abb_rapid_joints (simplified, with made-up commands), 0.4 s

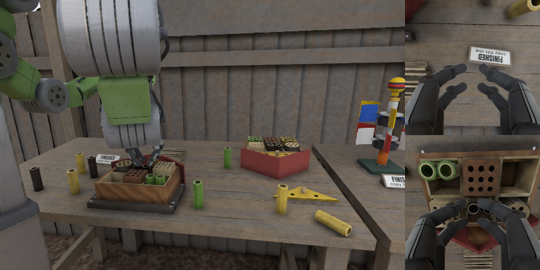R joints -44 -35 62 79 129 136 60, 307 25 108, 0 0 -100, -40 92 0, 17, tips 19 -17 146, 18 17 146, -18 16 146, -18 -16 146. L joints 18 -29 68 66 49 -134 -35, 422 308 118, 0 0 -100, -40 92 0, 18, tips 19 17 147, 18 -17 146, -18 -17 146, -18 17 146. Torso joints 791. Base. Camera -198 -526 404, 80 53 -29, 55 -84 -2
T_ROB_R: MoveAbsJ [-44.5,-34.6,62.0,79.5,129.1,135.8,59.8], v10, fine, tool0;
T_ROB_R: g_MoveTo 17.1;
T_ROB_R: Set_thumb [18.6,-16.5,146.3];
T_ROB_R: Set_index [18.4,16.5,146.3];
T_ROB_R: Set_middle [-18.4,16.2,146.1];
T_ROB_R: Set_ring [-18.4,-16.3,146.1];
T_ROB_L: MoveAbsJ [17.8,-28.6,68.1,66.1,49.5,-133.8,-34.7], v10, fine, tool0;
T_ROB_L: g_MoveTo 18.4;
T_ROB_L: Set_thumb [18.9,17.2,146.8];
T_ROB_L: Set_index [18.4,-17.2,146.4];
T_ROB_L: Set_middle [-18.4,-17.1,146.4];
T_ROB_L: Set_ring [-18.4,17.2,146.4];
Set_torso [790.9];
Set_base [0.0,0.0,0.0];

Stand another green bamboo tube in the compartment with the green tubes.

T_ROB_R: MoveAbsJ [-32.8,-28.1,64.2,71.3,128.3,137.0,47.3], v200, fine, tool0;
T_ROB_R: g_MoveTo 22.4;
T_ROB_R: Set_thumb [18.6,-19.4,146.3];
T_ROB_R: Set_index [18.4,19.4,146.3];
T_ROB_R: Set_middle [-18.4,19.1,146.1];
T_ROB_R: Set_ring [-18.4,-19.3,146.1];
T_ROB_L: MoveAbsJ [17.7,-28.5,68.2,66.0,49.5,-133.8,-34.5], v10, fine, tool0;
T_ROB_L: g_MoveTo 18.7;
T_ROB_L: Set_thumb [18.9,16.4,146.8];
T_ROB_L: Set_index [18.4,-17.1,146.5];
T_ROB_L: Set_middle [-18.4,-17.6,146.4];
T_ROB_L: Set_ring [-18.4,17.5,146.5];
